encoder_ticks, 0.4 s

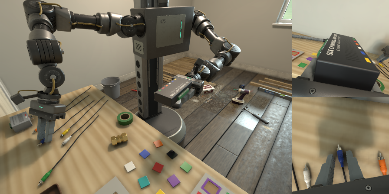R joints 12 103 -35 100 -50 -17 -32, 383 -744 16, 31 -40 -87, -79 -61 0, 25. L joints 67 -9 -90 73 8 -10 -112, 555 -325 127, 34 -94 0, -94 -34 1, 60. Torso joints 606. Camera 867 -621 389, -73 43 -53, 52 85 -3
2186,3217,1651,3187,1479,1851,1682,25,2814,1948,1021,2879,2137,1931,771,60,606

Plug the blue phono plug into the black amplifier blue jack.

2186,3217,1650,3186,1480,1851,1682,17,2813,1949,1021,2880,2138,1931,771,50,606
